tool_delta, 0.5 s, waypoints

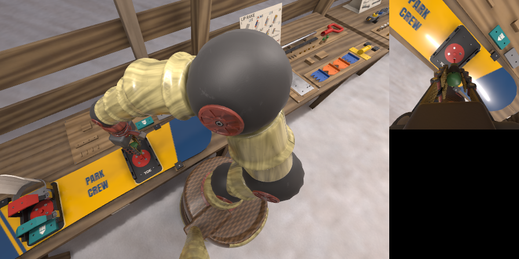R -261 656 263, -1 100 0, 19 0 98, 31. Base. Camera 867, 0 88 48, 100 0 0

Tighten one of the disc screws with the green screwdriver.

R501506500500499378491 B500500500
